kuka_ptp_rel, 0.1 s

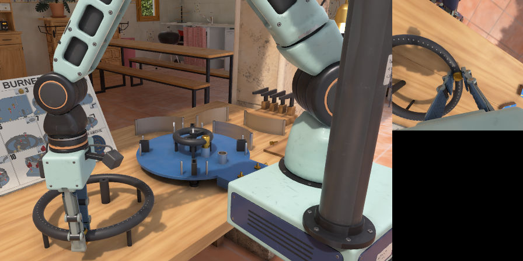R joints -55 34 -3 115 3 32 -4, 298 351 53, 0 0 -100, -80 60 0, 24. Torso joints 379. Base. Camera -263 520 462, 73 -59 -34, -62 -78 0

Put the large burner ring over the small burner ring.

PTP_REL {A1 -0.02, A2 -1.14, A3 -0.06, A4 0.02, A5 -0.12, A6 1.07, A7 0.08}
GRIP(0.0)
